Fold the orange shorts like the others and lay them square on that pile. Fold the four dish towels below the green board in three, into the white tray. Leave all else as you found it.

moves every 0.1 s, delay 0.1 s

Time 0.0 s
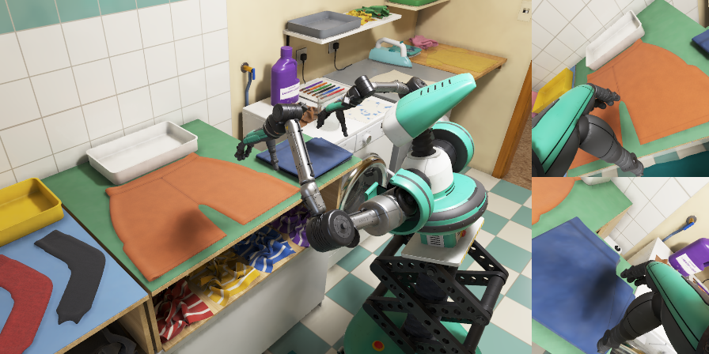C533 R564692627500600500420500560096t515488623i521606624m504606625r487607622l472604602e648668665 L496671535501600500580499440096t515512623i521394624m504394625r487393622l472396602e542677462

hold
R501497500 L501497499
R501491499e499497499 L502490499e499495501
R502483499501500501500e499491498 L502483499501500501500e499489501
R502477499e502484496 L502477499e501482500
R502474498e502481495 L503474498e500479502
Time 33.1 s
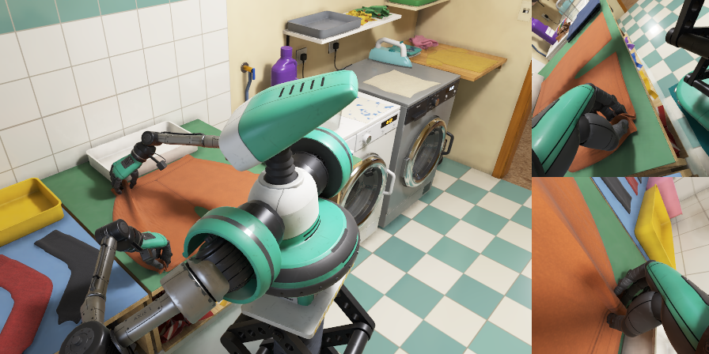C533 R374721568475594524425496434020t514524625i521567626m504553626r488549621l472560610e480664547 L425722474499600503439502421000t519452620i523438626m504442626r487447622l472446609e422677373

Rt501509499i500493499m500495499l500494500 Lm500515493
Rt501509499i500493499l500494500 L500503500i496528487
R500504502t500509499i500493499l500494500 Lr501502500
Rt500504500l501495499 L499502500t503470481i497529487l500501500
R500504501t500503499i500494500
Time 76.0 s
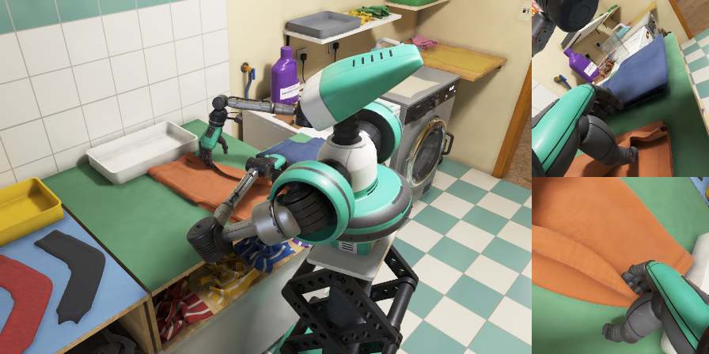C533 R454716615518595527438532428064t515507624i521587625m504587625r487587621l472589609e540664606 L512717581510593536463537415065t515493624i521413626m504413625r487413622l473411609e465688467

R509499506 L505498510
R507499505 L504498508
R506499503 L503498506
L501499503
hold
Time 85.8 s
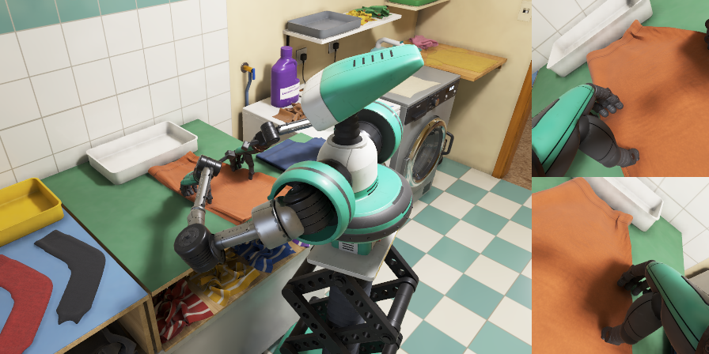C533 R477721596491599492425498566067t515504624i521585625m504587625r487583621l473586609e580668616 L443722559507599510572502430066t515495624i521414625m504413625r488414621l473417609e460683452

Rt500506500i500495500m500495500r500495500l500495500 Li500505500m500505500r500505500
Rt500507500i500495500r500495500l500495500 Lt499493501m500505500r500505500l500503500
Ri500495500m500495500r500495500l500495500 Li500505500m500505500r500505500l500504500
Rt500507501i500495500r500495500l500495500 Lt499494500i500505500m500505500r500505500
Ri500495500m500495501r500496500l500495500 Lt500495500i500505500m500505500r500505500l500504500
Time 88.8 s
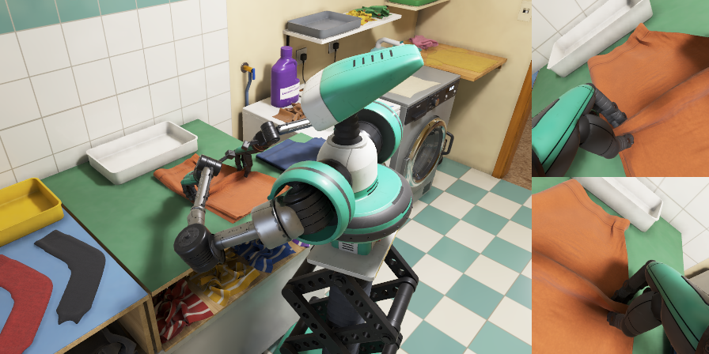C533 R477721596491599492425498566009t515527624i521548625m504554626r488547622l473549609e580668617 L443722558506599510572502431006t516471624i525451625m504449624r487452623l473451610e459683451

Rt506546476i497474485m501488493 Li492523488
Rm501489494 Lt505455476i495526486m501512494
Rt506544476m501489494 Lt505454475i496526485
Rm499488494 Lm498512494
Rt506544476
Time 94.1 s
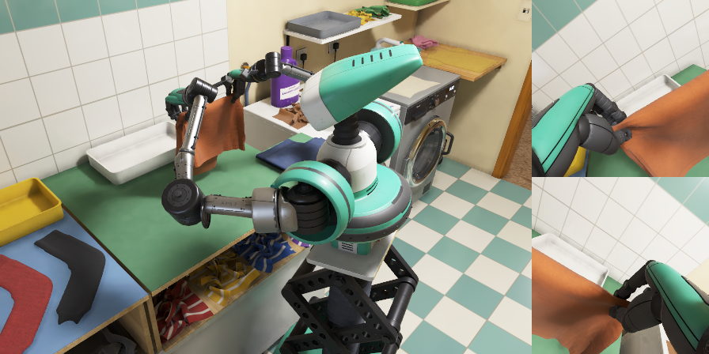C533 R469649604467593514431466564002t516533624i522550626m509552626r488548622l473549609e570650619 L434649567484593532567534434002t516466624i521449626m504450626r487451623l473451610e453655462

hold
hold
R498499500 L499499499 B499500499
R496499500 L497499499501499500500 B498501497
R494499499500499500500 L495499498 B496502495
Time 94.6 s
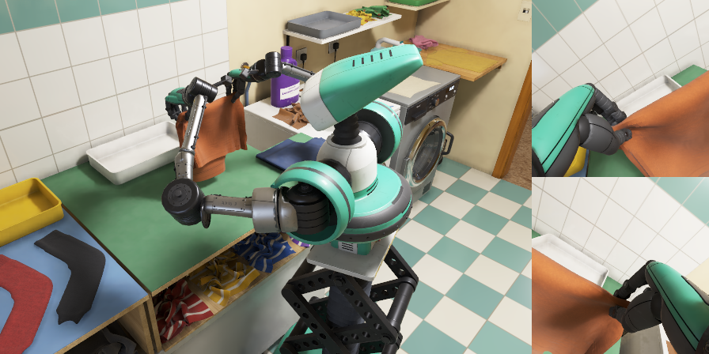C533 R469649604467593514431466564002t516533624i522550626m509552626r488548622l473549609e570650618 L434649567484593532567534434002t516466624i521449626m504450626r487451623l473451610e453655462

R491499499500498501500 L493499497500498500500 B494502493
R489499499500498501500 L491499496 B493502491
R488499499500498500500 L490499497500498500500 B492503490
R485499500500498500500 L488499497500497500500 B490504488
R482500499500497500500 L485499495500497501500 B489504487
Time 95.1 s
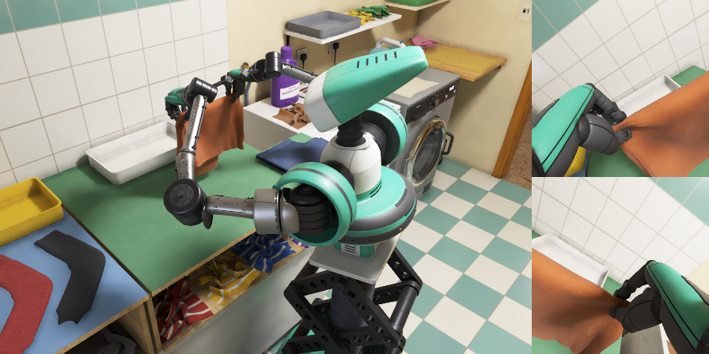C533 R469649604467593514431466564002t516533624i522550626m509552626r488548622l473549609e572651614 L434649567484593532567534434002t516466624i521449626m504450626r487451623l473451610e455655462

R481499499501497501500 L484498494500497501500 B488504485
R480498499501497501500 L484499495500497500500 B487505484
R478499500500496500500 L483499496500497500500 B486506483
R477499499500496500500 L481499495500496500500 B486505482
R476500499500496501500 L480499494500496500500 B485505482
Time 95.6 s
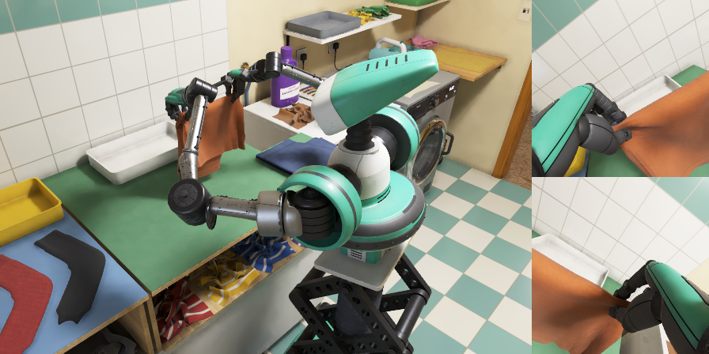C533 R469649604467594514431466564002t516533624i522550626m509552626r488548622l473549609e575651605 L434649567484593532567534434002t516466624i521449626m504450626r487451623l473451610e457655461

R476500500500496501500 L481499495500496500500 B485506482
R476499500500497500500 L481499495500496501500 B485506481
R476498499501497500500 L480499494501496501500 B485506481
R476499499501496501500e484496495 L480500494501496500500 B485506482
R477499499500496501500 L481499495500496500500 B485505482
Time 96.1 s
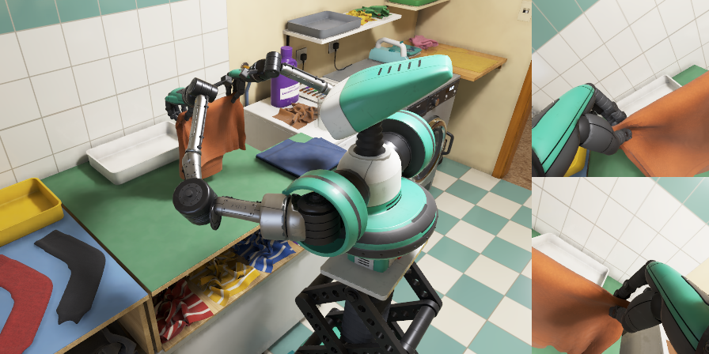C533 R469649603468594514431466564002t516533624i522550626m509552626r488548622l473549609e578650594 L434649567484593533567535435002t516466624i521449626m504450626r487451623l473451610e461655461

R478499499500496501500 L482498495500497500500 B486505482
R479499500500497501500 L484499496500497500500 B487505483
R480499500500497500500 L484500496500497500500 B488505485
R481499500500497500500 L484499496500497500500e499495497 B488504486
R483500500500498501500 L486499496500497501500 B489504487
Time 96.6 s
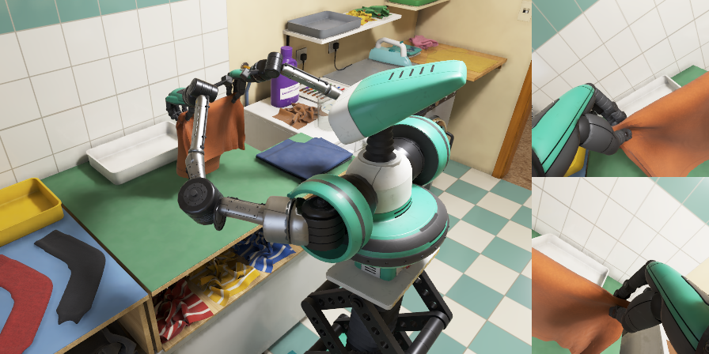C533 R469649603467594514431467564002t516533624i522550626m509552626r488548622l473549609e580649584 L434649567484593533567534434002t516466624i521449626m504450626r487451623l473451610e463653460

R487499500501498501500 L489499496500497501500 B491503489
R489500500501498500500 L491499497500498500500 B493503491
R490500500 L492499499 B494502492
R492500500500499500500 L493500499500499500500 B495502494
R495499500 L496499499 B496501496
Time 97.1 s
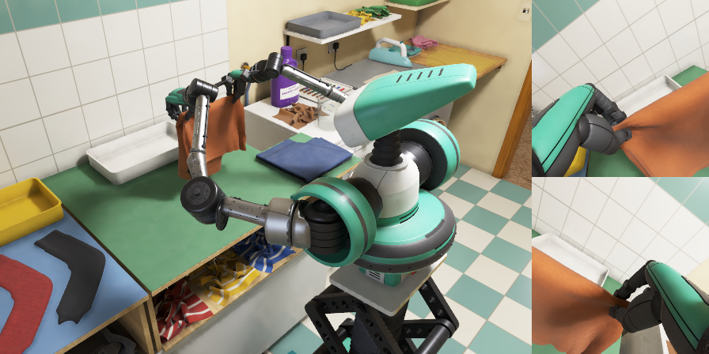C533 R469649603467593514431466564002t516533624i522550626m509552626r488548622l473549609e581648578 L434649567484593533567534434002t516466624i521449626m504450626r487451623l473451610e465653460

R498498500 L499498499
L500498499
hold
hold
hold
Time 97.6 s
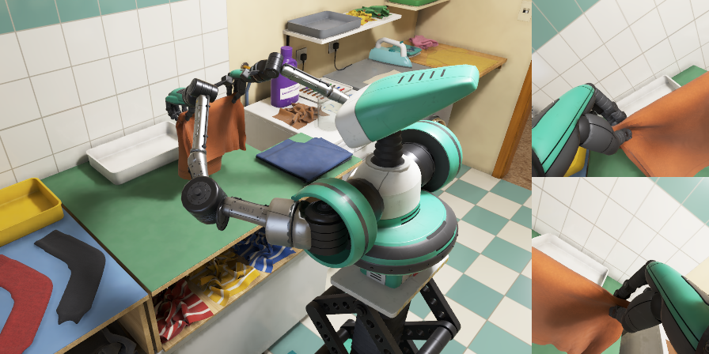C533 R469649603467593514431466564002t516533624i522550626m509552626r488548622l473549609e580648578 L434649567484593533567534434002t516466624i521449626m504450626r487451623l473451610e465652460

L501499499
hold
hold
hold
hold
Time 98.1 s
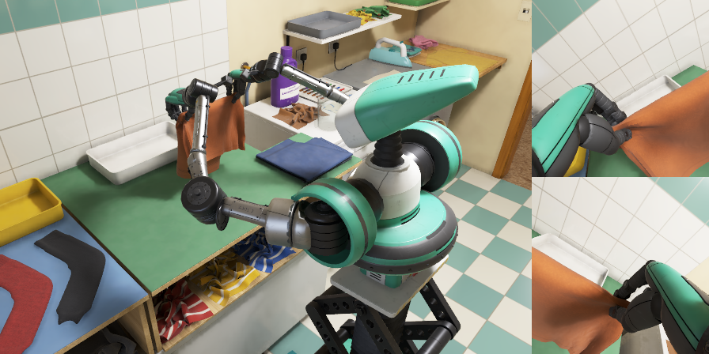C533 R469649603467593514431466564002t516533624i522550626m509552626r488548622l473549609e580648578 L434649567484593533567535434002t516466624i521449626m504450626r487451623l473451610e465652460

B500498500
B500492500
B500483500
B500474500
B500466500
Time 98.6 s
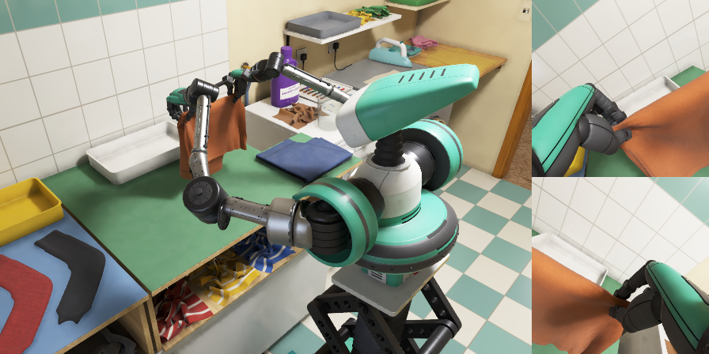C533 R473649607468593515431466564002t516533624i522550626m509552626r488548622l473549609e585648582 L438649571484593533567534434002t516466624i521449626m504450626r487451623l473451610e470652465

B500459500
B500453500
B500448501
B500444501
B500440500
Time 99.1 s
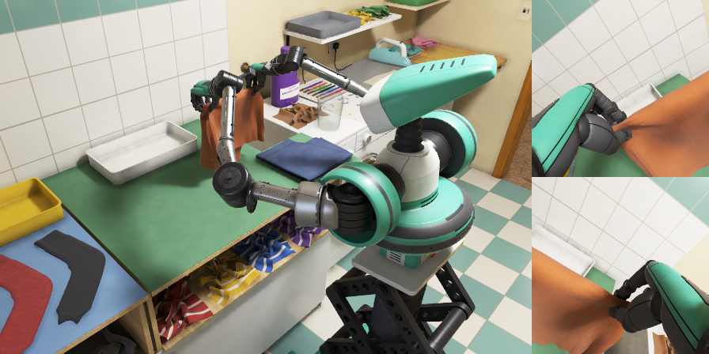C533 R492649626467593514431466564002t516533624i522550626m509552626r488548622l473549609e604648601 L457649590484593533567534434002t516466624i521449626m504450626r487451623l473451610e489652483

B499438500
B499438500
B500439500
B500441500
B500445500
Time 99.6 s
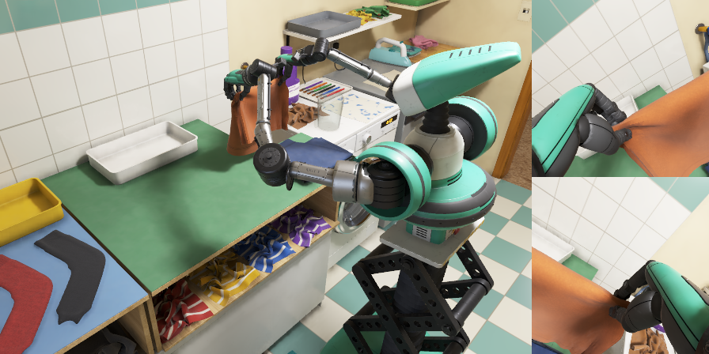C533 R516649651467593514431466564002t516533624i522550626m509552626r488548622l473549609e628648625 L481649614484593532567535434002t516466624i521449626m504450626r487451623l473451610e512652507

B500450500
B500455500
B500461501
B500469500
B500477500
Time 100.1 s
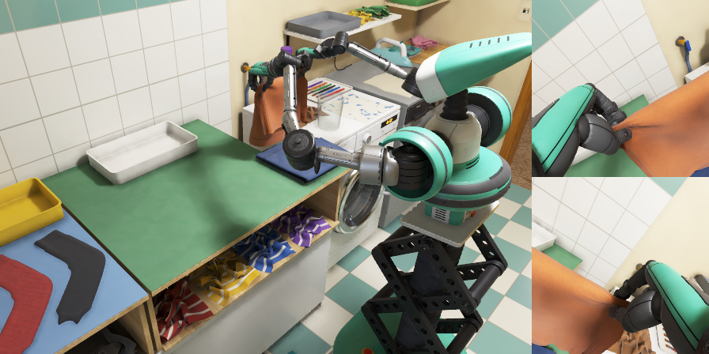C533 R532649666467593514431466564002t516533624i522550626m509552626r488548622l473549609e644648641 L497649630484593532567535434002t516466624i521449626m504450626r487451623l473451610e529652524

B500486500
hold
hold
hold
hold
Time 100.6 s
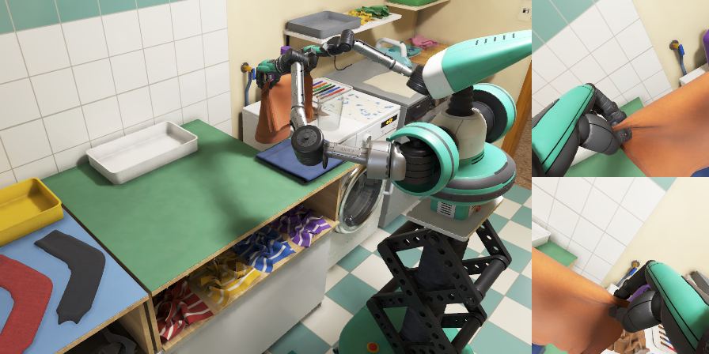C533 R535649669467593514431466564002t516533624i522550626m509552626r488548622l473549609e646648644 L500649633484593532567534434002t516466624i521449626m504450626r487451623l473451610e531652526

R502499501
hold
hold
hold
hold
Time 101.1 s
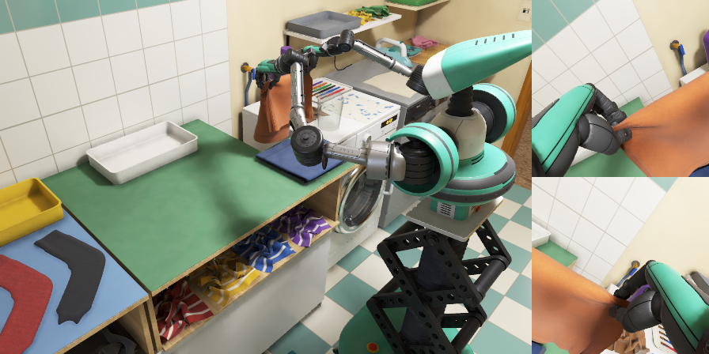C533 R535649670467593514431466564002t516533624i522550626m509552626r488548622l473549609e646648644 L500649633484593532567534434002t516466624i521449626m504450626r487451623l473451610e531652526

hold
hold
hold
hold
R496503503 L496503503
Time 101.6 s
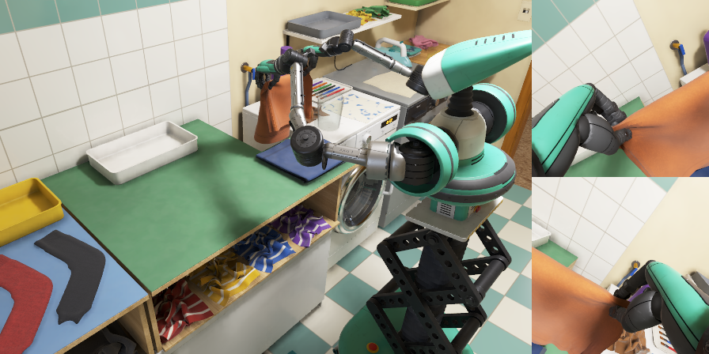C533 R535649669467593514431466564002t516533624i522550626m509552626r488548622l473549609e646648644 L500649633484593532567534434002t516466624i521449626m504450626r487451623l473451610e531652526

R491508506501500501500 L490508507
R488514508 L487514509501500501500
R487516509501500501500 L486516509
R489517508501501501500 L488517507501501501500
R492516504501501502500 L492516505501501501500
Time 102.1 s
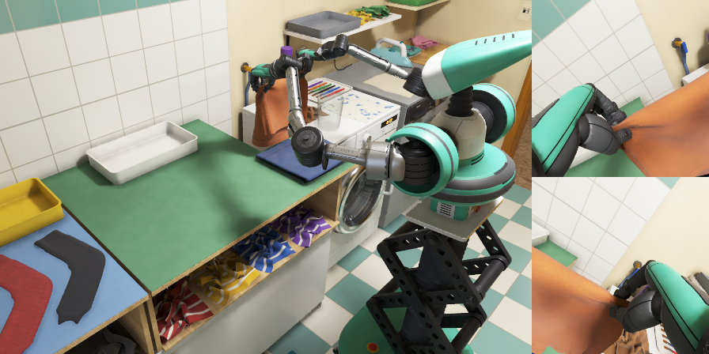C533 R529655673466593515431465563002t516534624i522550626m509552626r488548622l473549609e642650642 L494655637483593533567536434002t516466624i521449626m504450626r487451623l473451610e532655528

R497516501502500502500 L497516502502500501500
R502516498502500502500 L502516498502500502500
R506516496502500502500 L505516495502500502500
R508517493502500502500 L508516492503500502500
R510517490503500503500r500499499 L511516489503500502500
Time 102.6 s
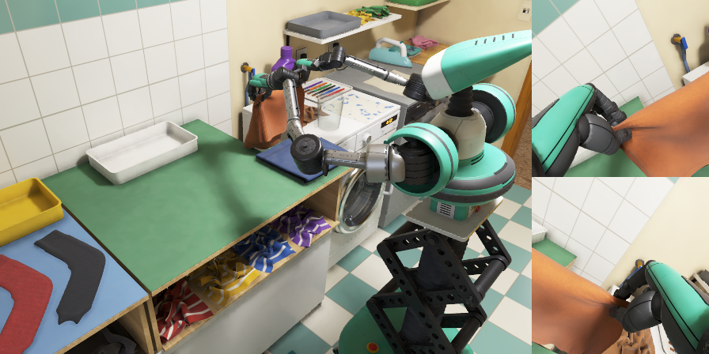C533 R529665673463591518433460563002t516534624i522550626m509553626r488548622l473549609e646657643 L494665637481591536565540435002t516466624i521449626m504450626r487451623l473451610e532662524

R512516487503500503500 L512517487502500502500
R514516486502500502500e519510506 L513517486502500502500e497511479
R515516486502500502500 L514516486502500502500
R514516486502500502500 L515516486502500502500
R514517487502500502500 L514516486502500502500
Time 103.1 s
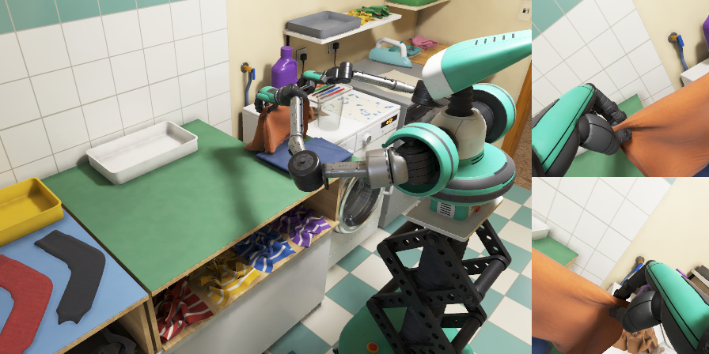C533 R535674666459588523435454561002t516534624i522550626m509553626r487549622l473549609e656664646 L500674630477588540563545437002t516466624i521449626m504450626r487451623l473451610e530669513

R513516487502500502500 L513515487502500503500
R512515487502500502500 L512515487503500503500
R512515488503500503500 L512515487503500502500
R513515488503500503500 L512515487503500502500
R513515487503499503500 L513515488502500503500
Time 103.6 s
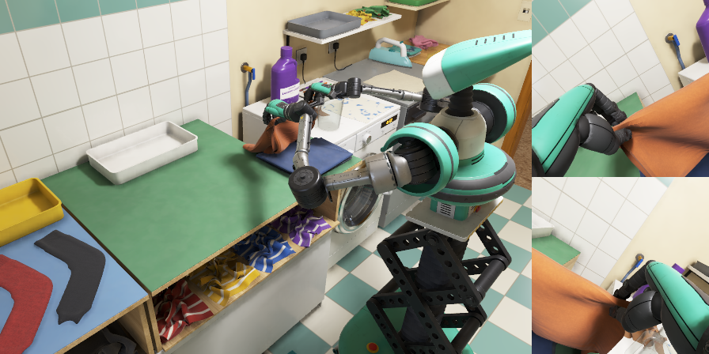C533 R542683660454585527438448559002t516534624i522550626m509553626r487549622l473549609e665671646 L507683623472585545561552440002t516466624i521449626m504450626r487451623l473451610e531676503

R513515487503499503500 L513514488502500503500
R513515487503500503500e514507500 L513514487503500503500e502506483
R513514488503500503500 L513514486503500503500
R513513487503500503500 L513514486503500503500
R513514486503500502500 L513513487503500502500
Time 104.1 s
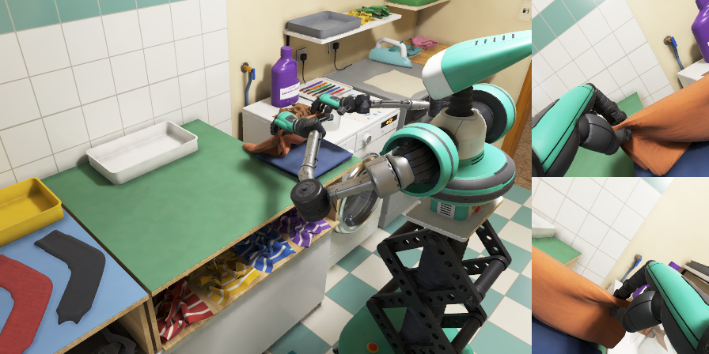C533 R549691653449581531441442555002t516534624i522551626m509553626r487549622l473549609e672676646 L514691617467581549558558443002t516466624i522449626m504450626r487451623l473451610e533680494

R514514487503500502500 L513513487503500502500
R514513487503500503500 L514513486503500503500
R513512487503500503500 L513512487502500503500
R511510488502500502500 L511510488502500502500
R509508491502500502500 L509508490502500502500
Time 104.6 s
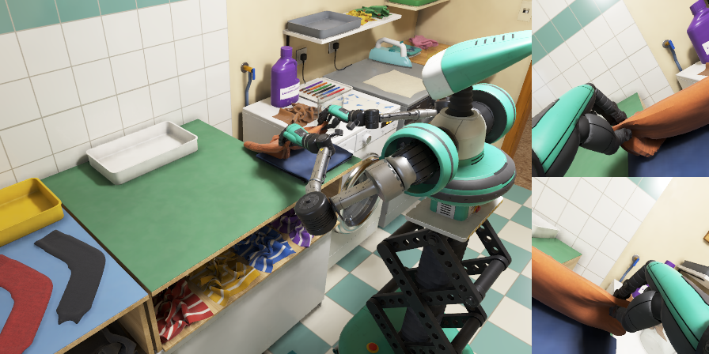C533 R556698646445576535444436552002t516534624i522551626m509553626r487549622l473549609e679681644 L521698610464576554554564446002t516466624i522449626m504450626r487451623l473451610e536684486

R507506493 L507505493
R504503496 L504502496
L501501498500500500500
hold
L500499500
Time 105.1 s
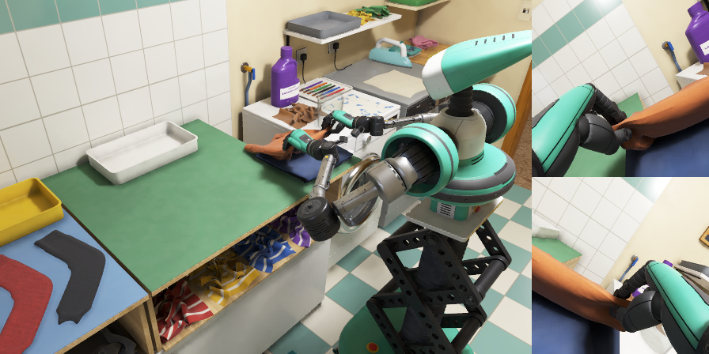C533 R559700643444575536445434552002t516534624i522551626m509553626r487549622l473549609e680682643 L523700607462575555553566447002t516466624i522449626m504450626r487451623l473451610e537685484

hold
hold
hold
R501499500
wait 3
R504502497501500501500 L504503496501500501500
R507505493502500502500 L507506493502500502500
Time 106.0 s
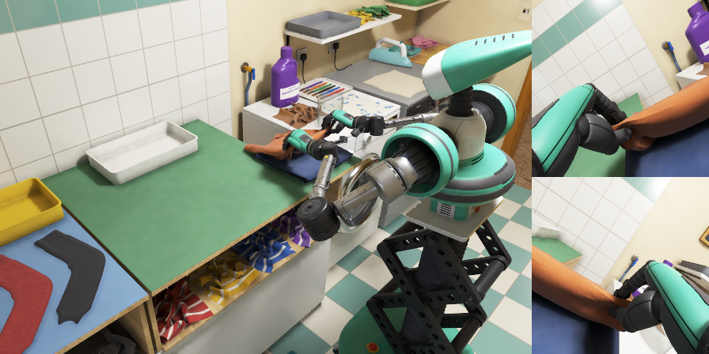C533 R559700643444575536445434551002t516534624i522551626m509553626r487549622l473549609e681682643 L524701607462574555553566447002t516466624i522449626m504450626r487451623l473451610e537686483

R511508489503500503500e508503498 L511507490502500502500e503501491
R513510487503500503500 L513508487503500503500e504501489
R514510486503500503500 L513510486503499503500e506503488
R514511487503500503500 L514511487503500503500
R514510487503500503500 L513510487503500503500
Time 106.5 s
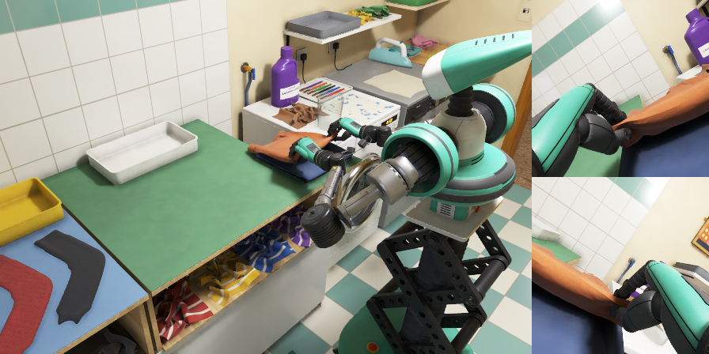C533 R566705637440569540449428548002t516534624i522551626m509553627r487549622l473549609e686685641 L530705601458569559549572451002t516466624i522449626m504449626r487451623l473451610e540687478

R514511486503500503500 L513510486503500503500
R514510486503500503500 L514510486503500503500
R514509486503500503500 L514510487503500502500
R513509487503500502500 L512509488502500502500
R511508489502499502500 L511508488502499502500
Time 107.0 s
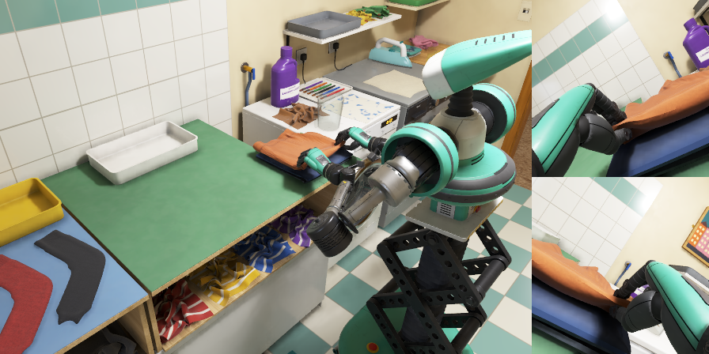C533 R573710630436564544453423544002t516534624i522551626m509553627r487549622l473549609e691688638 L537711594455564562545577455002t516466624i522449626m504449626r487451623l473451610e544689472

R509507491502499502500 L509506490502499502500
R507506493 L507505493
R504504496500500500500
R502504498 L501501499
hold
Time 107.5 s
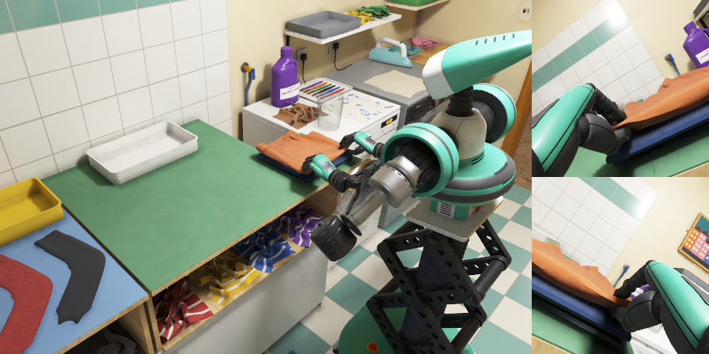C533 R575712627434561545456421542002t516535624i522551626m509554627r487549622l473549609e693690636 L540713591453562563544578457002t516466624i522449626m504449626r487451623l473451610e545690470

hold
hold
R500499497499500498500 L500496497
R500496495498501497500 L501493495498501499500
R502497494497501497500 L502494495
R504499493497500497500e499497502 L504497494498500498500
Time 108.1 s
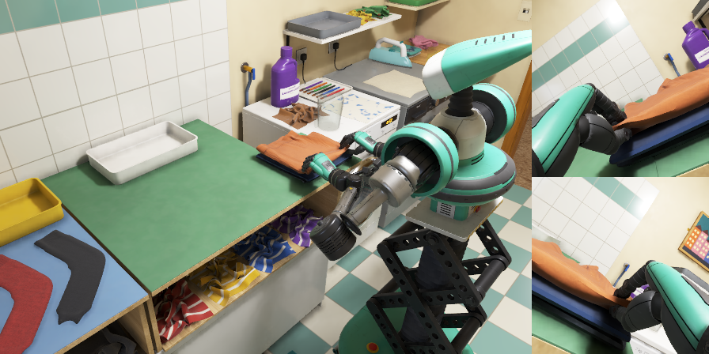C533 R576711625436563544454423544002t516535624i522551626m509554627r487549622l473549609e692690636 L541711589454563563545577455002t516466624i522449626m504449626r487451623l473451610e545688468

R506502493 L506501493498500498500
R507503493499500498500 L507502493
R505503495499500498500 L505502495499500499500
hold
hold
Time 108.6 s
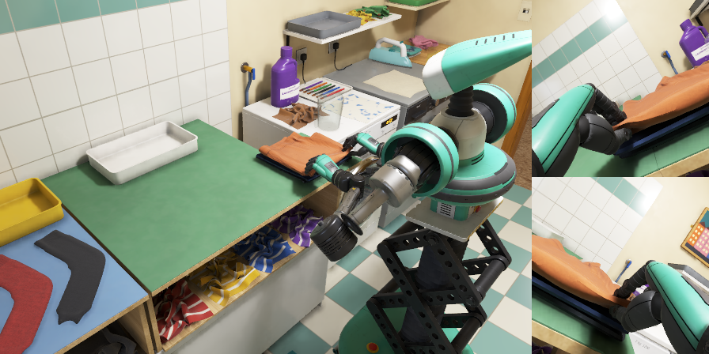C533 R578712623438566543452425545003t516535624i522551626m509554627r487549622l473549609e693689636 L543712587456566561546575453002t516466624i522449626m504449626r487451623l473451610e545687467

hold
R500499500500500500500
hold
hold
hold
R500499500500500500500
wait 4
Rt505538479i496475487m496486492r500499500l499502500 Lt504460479i497525487m501512493r500500499l499499500
Rt502522491i498493496m496495495r500507500l498508501 Lt501477491i499509496m500501497r500492500l498493500
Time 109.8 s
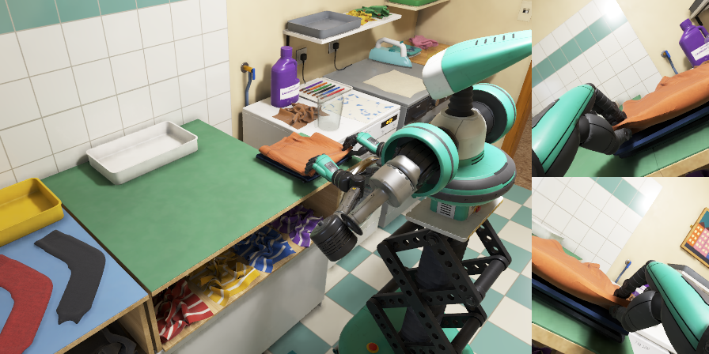C533 R578711623438566543452425545002t516535624i522551626m509554627r487549622l473549609e693689637 L543712587456566561546575453002t516466624i521449626m504449626r487450623l473451610e545687467

Rt499499500i499509500m495509499r500518501l499517500 Lt499500499i500491499m500487500r500486499l498484501
Rt499491501i499515500m496513500r500514500l500518500 Lt499508500i500484500m500484500r500485499l500480500
Rt500489501i500515498m497512499r501508499 Lt498511501i499482500m500486500r501488498l501487499
R500500500t500489501i500512498m498509499r500505499l501507499 Lt499511501i499488499m500492499l501494499
Rt500496500i500504499m499502499r500504499 Lt499504500i500497499m500498499l501498499
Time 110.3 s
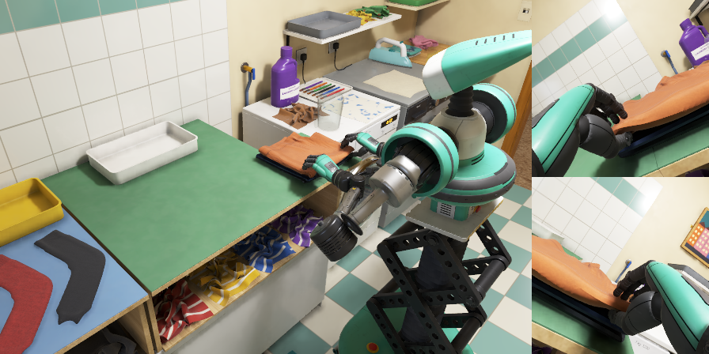C533 R578711623438566543452425545025t515528624i521568625m504568625r488564622l472569609e693689637 L543712587456566561547575453028t515474624i521430626m504432625r488433621l472431609e545687467

Ri500499500 Lt500499500i500502499m500501500
Rt500502500i500502501m501500500r500499500l500499500 Lt500498500i500503500r500500501
Rt501512498i500498500m501499500
R501499499499500499500t502521495i500494499m501496499r500499500 L501498500500500499500
R503497498497499498500t502524491i499489497m500494498l500499500 L502495499498500498500
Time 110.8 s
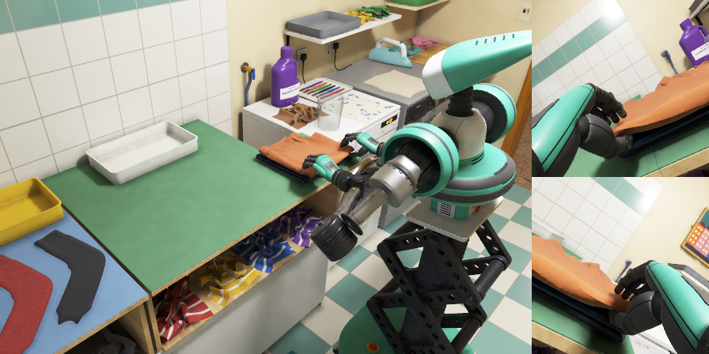C533 R578711622438566542451426546015t516537622i521567625m504567625r487566622l472569609e693689637 L543712587456566561547575453026t515474624i521433625m504433625r488432622l473430609e545687467

R504495497496499497500t501514495i500493498r500498500l500498500 L503493497497499497500
R505495495497500497500t500503500i500497500m500497500r500497500l500497500 L505494495497499497500
R506495494498500497500t500498501i500499500m500499500 L506495494497500498500
R507495494498500498500t499496501i500500501 L506496493497501498500
R507496493498500498500t499497501m500499500r500498500l500498500 L506497494498500498500
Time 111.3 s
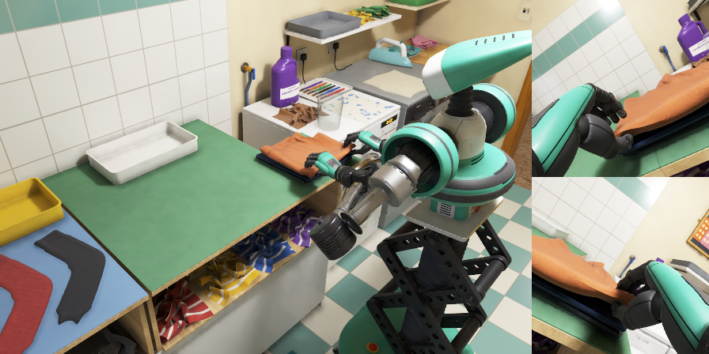C533 R581709620441572538447431549010t516540622i521565625m504565624r487563622l472566609e694688637 L546709584459571557551570449026t515474624i521433625m504433625r488432622l473430609e544684465

R507496493498500498500t499497501i500501500 L505498496
R505497495498500498500t499497502 L503499498499500499500
Rt500497501i500501500
Ri500501500
Rt500499500
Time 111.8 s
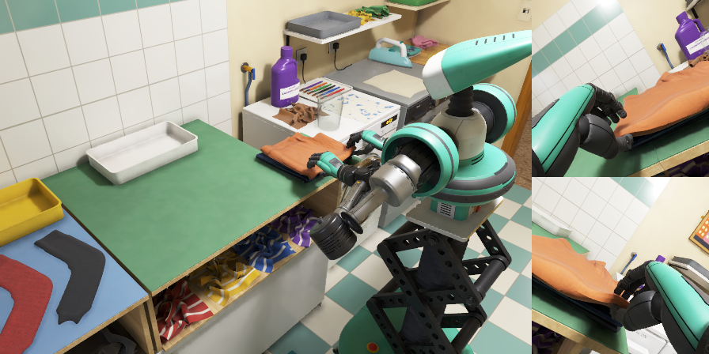C533 R583708618443574536446433551016t515535624i521567625m504565625r487562622l472564609e695687637 L547709583461573556552568448026t515474624i521433625m504433625r488432622l473430609e544684465

Rt500499500
hold
B496500500
B484500500
B468500500
Ri500501500 B456500500
Rt500492501i500500501m500502501r500506500l501506500 B450500501
